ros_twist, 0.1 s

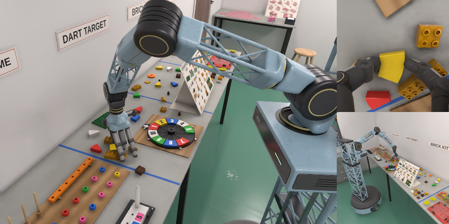R 705 -258 18, -1 1 -100, -56 83 2, 39, tips 0 -33 176, 30 109 169, 0 29 178, -30 111 168. Base. Camera 521 734 826, -3 -85 -53, -100 0 6

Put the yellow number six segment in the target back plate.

twist: {linear: {x: 0.000, y: 0.001, z: 0.030}, angular: {x: 0.00, y: 0.00, z: 0.00}}
gripper: {position: 0.023}
thumb: {thumb_x: 0.000, thumb_y: 0.000, thumb_z: 0.000}
index: {index_x: 0.000, index_y: -0.058, index_z: 0.034}
middle: {middle_x: 0.000, middle_y: 0.000, middle_z: 0.000}
ring: {ring_x: 0.000, ring_y: 0.000, ring_z: 0.000}
cmd_vel: {linear: {x: 0.000, y: 0.000}, angular: {z: 0.00}}
